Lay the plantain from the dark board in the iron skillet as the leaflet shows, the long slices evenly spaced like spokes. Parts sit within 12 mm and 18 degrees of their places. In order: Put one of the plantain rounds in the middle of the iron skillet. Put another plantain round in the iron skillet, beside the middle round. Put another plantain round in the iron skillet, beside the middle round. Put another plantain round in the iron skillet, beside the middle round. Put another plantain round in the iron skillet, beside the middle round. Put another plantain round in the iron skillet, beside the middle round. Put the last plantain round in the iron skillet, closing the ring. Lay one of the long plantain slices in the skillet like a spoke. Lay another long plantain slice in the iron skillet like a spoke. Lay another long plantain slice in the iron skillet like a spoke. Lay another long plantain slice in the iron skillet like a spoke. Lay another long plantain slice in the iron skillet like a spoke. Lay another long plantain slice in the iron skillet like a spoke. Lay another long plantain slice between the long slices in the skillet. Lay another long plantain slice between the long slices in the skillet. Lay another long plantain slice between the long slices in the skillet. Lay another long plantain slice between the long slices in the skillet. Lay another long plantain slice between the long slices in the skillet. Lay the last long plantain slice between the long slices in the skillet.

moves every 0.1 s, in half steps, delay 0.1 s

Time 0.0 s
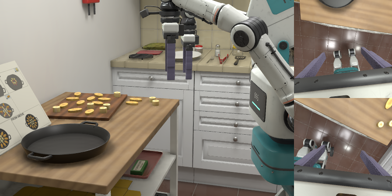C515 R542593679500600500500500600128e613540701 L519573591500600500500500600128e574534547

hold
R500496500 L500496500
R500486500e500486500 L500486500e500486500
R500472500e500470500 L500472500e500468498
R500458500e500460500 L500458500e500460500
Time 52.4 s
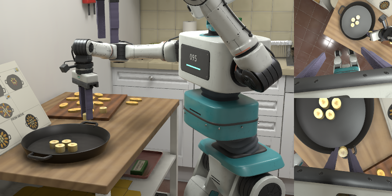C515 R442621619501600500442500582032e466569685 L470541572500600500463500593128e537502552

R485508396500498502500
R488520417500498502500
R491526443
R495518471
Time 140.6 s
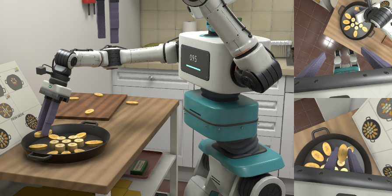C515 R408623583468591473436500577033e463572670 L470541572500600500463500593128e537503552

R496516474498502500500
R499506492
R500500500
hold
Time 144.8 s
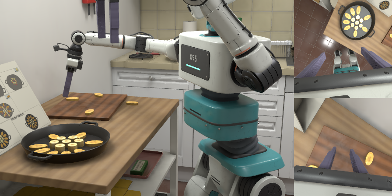C515 R406621712474597497488500599049e497565724 L470541572500600500463500593128e537502552

R498500610500512496500
R496504606502512496500
R498514584502510498500
R498522562502506500500
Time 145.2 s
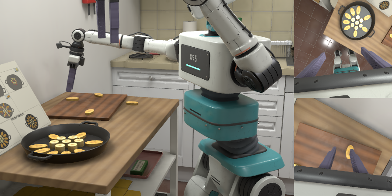C515 R406622738477597498498501600049e494565722 L470541572500600500463500593128e537502552

R497516532
R499506510502502500500
hold
hold
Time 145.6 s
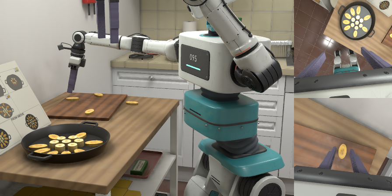C515 R405624742477597499499501600049e493566722 L470541572500600500463500593128e537502552

R500528500502500498500
R500556500
R498550500
R500528502
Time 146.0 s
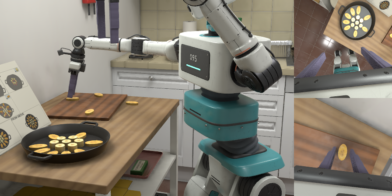C515 R405632742478598500499500600049e493567721 L470541572500600500463500593128e537502552

R500512500
hold
hold
R500500500500500500481
hold
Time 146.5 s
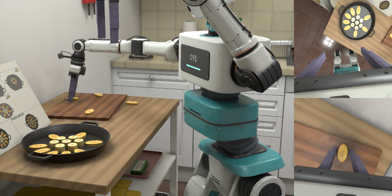C515 R405634742478598500499500600049e493568721 L470541572500600500463500593128e537502552

hold
hold
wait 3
R500498500500500500496
hold
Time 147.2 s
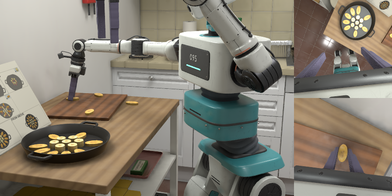C515 R405634742478598500499500600033e493568721 L470541572500600500463500593128e537502552

R500500500
hold
R500496500
R500472496
R499446488e505478507
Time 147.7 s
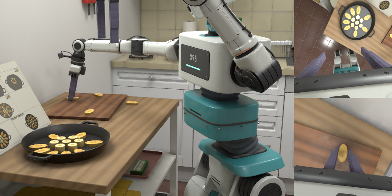C515 R405633742478598500499500600033e493568721 L470541572500600500463500593128e537502552

R500440458502504500500e511480507
R501450424500506500500
R499470401500506500500
R498488393498508500500
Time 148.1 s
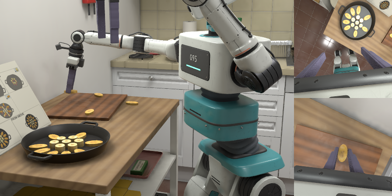C515 R405621730477597502502499600033e495565723 L470541572500600500463500593128e537503552

R498498389498508498500
R498500389498508498500
R500502390498508500500
R500502392498508500500
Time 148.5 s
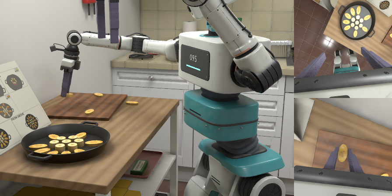C515 R405621703478597503510499600033e491566721 L470541572500600500463500593128e537503552

R498502389498508500500e465502471
R498502389500508500500e463498466
R498500389500508500500
R498500389498508500500
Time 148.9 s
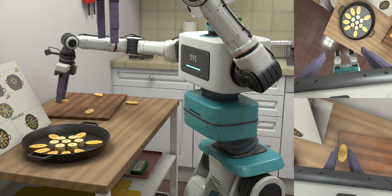C515 R404621678478597505516499599033e483566713 L470541572500600500463500593128e537503552

R498500391498508500500
R500502392500508500500
R500500392500508500500
R498500389498508500500
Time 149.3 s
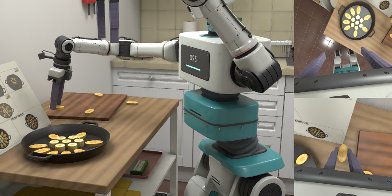C515 R404621657478597506522499598033e476568704 L470541572500600500463500593128e537503552

R498500389498508502500e461496426
R498502391500508502500
R498500391500508500500
R500502392500508500500
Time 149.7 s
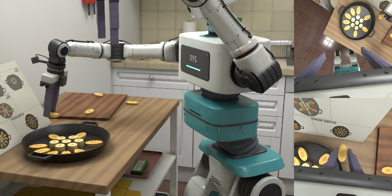C515 R404621630479598507529499596033e466568682 L470541572500600500463500593128e536503552

R498504391500508502500
R498506395500508502500
R500516414498506502500
R500524440498504502500
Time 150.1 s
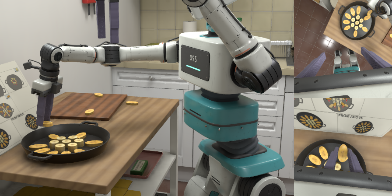C515 R404623610479597508534499594033e463568666 L470541572500600500463500593128e536503552

R499518470
hold
R500502500
hold
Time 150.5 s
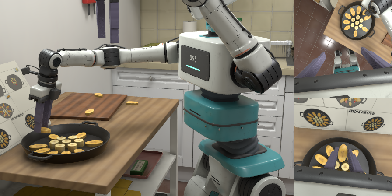C515 R403626604479597508535500594033e462569658 L470541572500600500463500593128e536503552

hold
hold
R500530502502500498500e502508498
R500558502e502516498
R500554500e502520500
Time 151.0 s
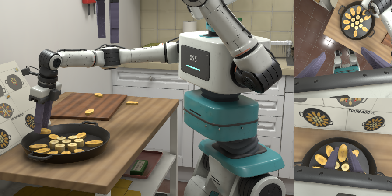C515 R403630604480598509535499594033e463571658 L470541572500600500463500593128e537503552

R500532500500500500510
R500514500500500500506
hold
hold
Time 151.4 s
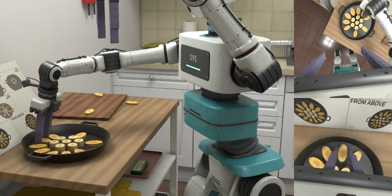C515 R403637604480597509535499594033e463573658 L470541572500600500463500593128e537503552

hold
hold
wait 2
R500472500
R503444506498500500510
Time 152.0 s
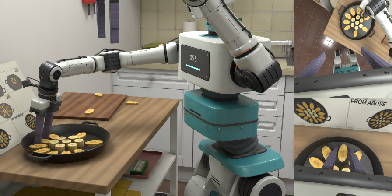C515 R403634604480597509535499594039e463572658 L470541572500600500463500593128e537503552

R519434530498500498500
R535442559499500494500
R545462576497500492500
R552482587497500492500
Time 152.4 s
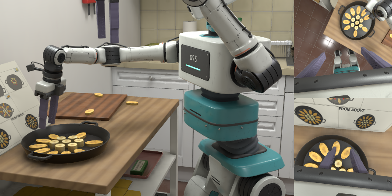C515 R410622615482598507535500594049e463569672 L470541572500600500463500593128e537503552

R556496591497500490500e525502603
R556500591497500490500e529498595
R558502592499498490500
R558502592499498488500
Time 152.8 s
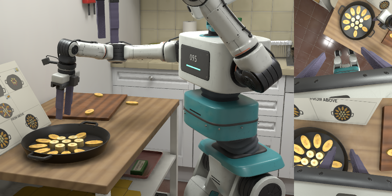C515 R420621632487599504535500594049e468569689 L470541572500600500463500593128e537503552

R558502592497500488500
R556502590497500490500
R556502590497500490500
R556502591497500490500
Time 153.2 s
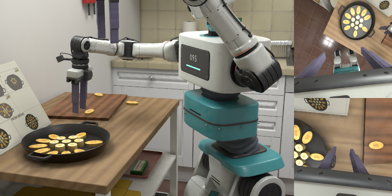C515 R433621652493600502534500594049e479569708 L470541572500600500463500593128e537503552

R556502591497500490500
R556502591497498488500
R556502590497498488500
R556500590499500490500
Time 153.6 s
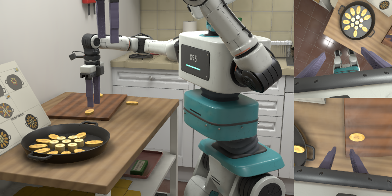C515 R446622674502600499533501594049e499565726 L470541572500600500463500593128e537503552

R556500590499500492500
R556500590497500490500
R556500590497500490500e580482529
R554500589497500490500
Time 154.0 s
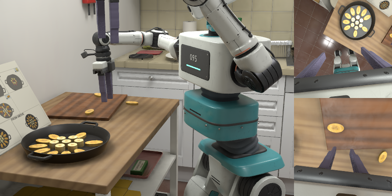C515 R457622692507600497533500594049e514560733 L470541572500600500463500593128e537503552

R554500589497498490500
R556500591499498490500
R556500590499500492500
R554500589499500492500
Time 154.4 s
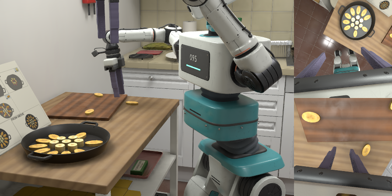C515 R470622712514599495532501595049e530556737 L470541572500600500463500593128e537503552

R552504589499500492500
R551512583499500492500e540496500
R539528562499500494500
R523538538500500496500
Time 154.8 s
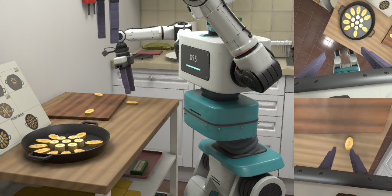C515 R481624730519598492533501595049e542554737 L470541572500600500463500593128e537503552

R510526519
hold
hold
hold
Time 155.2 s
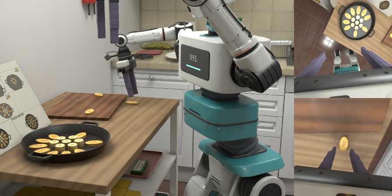C515 R483628734521598492532500595049e544554737 L470541572500600500463500593128e537503552

R500530500500498498500
R500556500
R500550500
R500530500
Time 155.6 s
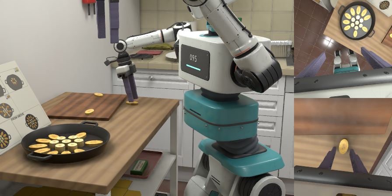C515 R483637734522597493532500595049e542554737 L470541572500600500463500593128e537503552

hold
R500502500
hold
R500500500500500500481
hold
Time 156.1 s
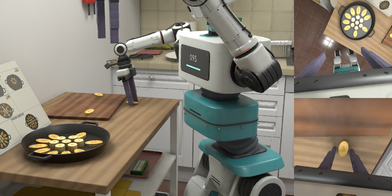C515 R483638734522597493532500595049e541554737 L470541572500600500463500593128e537503552

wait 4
R500500500500500500496
hold
hold
R500474500
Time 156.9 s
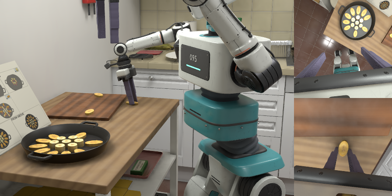C515 R483638734522597493532500595033e541554737 L470541572500600500463500593128e537503552

R499446494
R495432471
R491434445e492506501
R485452422
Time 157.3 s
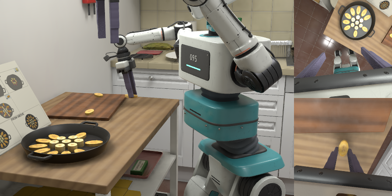C515 R482625727521597493532500595033e542554737 L470541572500600500463500593128e537502552

R481474406
R479492398500502498500
R479498396
R479500396
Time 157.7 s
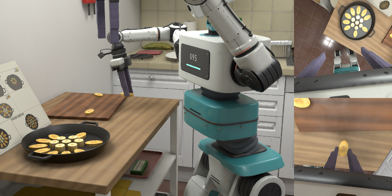C515 R477621706522597494532498595033e533555737 L470541572500600500463500593128e537502552

R479500398
R479500398
R479500398498502500500
R479500396
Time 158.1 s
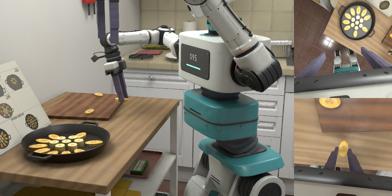C515 R473621683522597494533499594033e517559734 L470541572500600500463500593128e537502552

R477500396
R479500398498500502500
R479500398
R479500398
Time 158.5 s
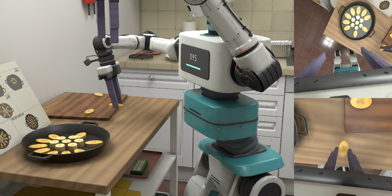C515 R469621663522597493533499594033e502564728 L470541572500600500463500593128e537502552

R479500398498502500500
R477500397
R477500397e429510423
R479500398
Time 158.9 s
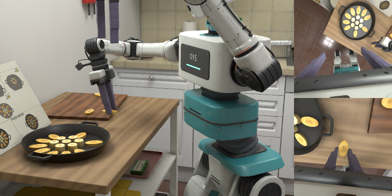C515 R463622637522597493534499594033e480570709 L470541572500600500463500593128e537502552

R479500398
R479500398500502502500
R479500398
R479500398
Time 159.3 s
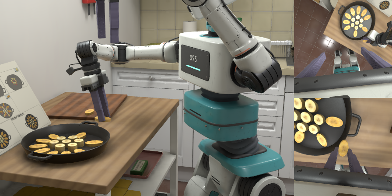C515 R460621618522597493534499594033e471571694 L470541572500600500463500593128e537503552

R479500398
R479504398498502502500
R481508402
R483518422
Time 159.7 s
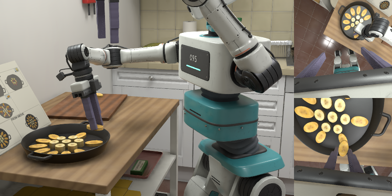C515 R455622595522597493535499594033e464572672 L470541572500600500463500593128e537503552

R487526447
R492520473
Re500498498
hold
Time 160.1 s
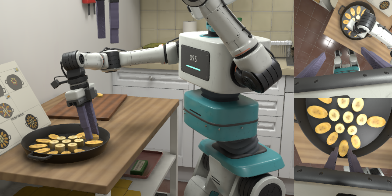C515 R453626585521597493535500594033e463572660 L470541572500600500463500593128e537503552

hold
R500532502
R500560502
R500554500
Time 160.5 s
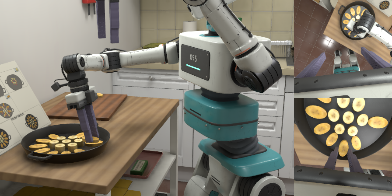C515 R453632585521597492535500594033e463575661 L470541572500600500463500593128e537503552

R500532500498500500510
R500514500498500500506
hold
hold
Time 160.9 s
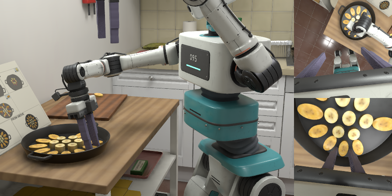C515 R453637585522597492535500594043e464578661 L470541572500600500463500593128e537502552

hold
hold
hold
hold
R500470502
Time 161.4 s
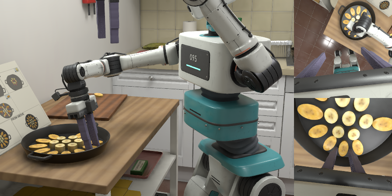C515 R453637585522597492535500594039e464578661 L470541572500600500463500593128e537502552

R499440510502500502510
R497434538502504502500e497464536
R496442570502506502500
R491462594502508502500
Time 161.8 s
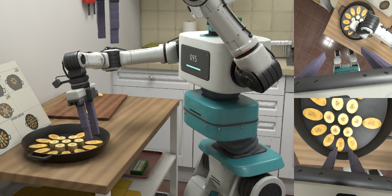C515 R452624593519598492538500593049e463571669 L470541572500600500463500593128e537503552

R490482604502510502500
R492496610502510502500
R492498610502508502500
R490500608504508502500
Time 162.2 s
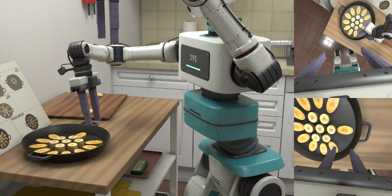C515 R450621614516598491544501590049e467571685 L470541572500600500463500593128e537503552

R490500608504510502500
R490500608504510502500e549488583
R492500610504510502500e551484575
R492500610504510502500
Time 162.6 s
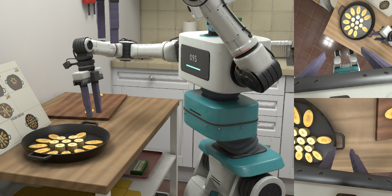C515 R448621641513599492551500586049e479569709 L470541572500600500463500593128e537502552

R490502608504510502500
R490500608504510504500
R490498610504510504500
R492500610504510502500
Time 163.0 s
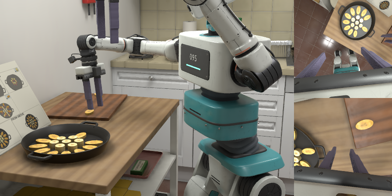C515 R446621662510599493557500582049e489567719 L470541572500600500463500593128e537502552

R490500608504510502500
R490500608504510502500
R490500610504510504500
R490500610504510504500
